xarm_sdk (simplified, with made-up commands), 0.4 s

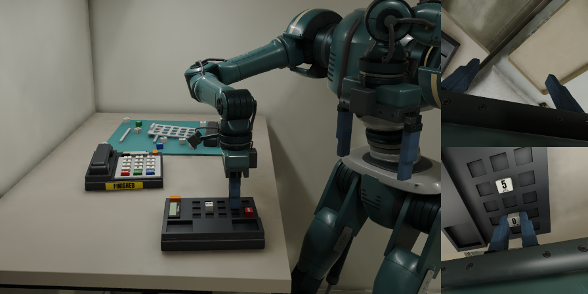R 430 -18 49, 0 0 -100, -48 -88 0, 19. L 398 309 238, 0 0 -100, 0 100 0, 110. Base. Camera 980 802 497, -50 -80 -32, -85 53 1
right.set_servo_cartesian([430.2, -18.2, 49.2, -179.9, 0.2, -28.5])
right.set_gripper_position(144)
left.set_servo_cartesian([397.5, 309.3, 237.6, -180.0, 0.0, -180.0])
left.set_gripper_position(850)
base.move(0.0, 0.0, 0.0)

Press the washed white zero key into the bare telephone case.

right.set_servo_cartesian([429.9, -17.9, 30.2, -179.9, 0.2, -28.5])
right.set_gripper_position(0)
left.set_servo_cartesian([397.4, 309.3, 237.6, -180.0, 0.0, -180.0])
